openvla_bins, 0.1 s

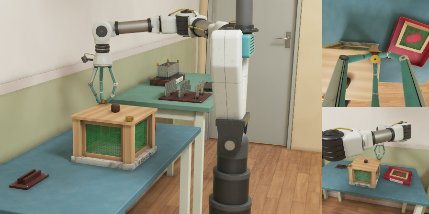R -243 -28 2096, -1 97 22, 73 -14 67, 23, tips 0 -19 198, 16 8 199, -15 9 199. Base. Camera 1407, 2 -97 -22

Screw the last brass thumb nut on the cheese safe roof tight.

128 128 128 128 167 137 12 128 128 128 128 128 128 128 128 128 128 128 128
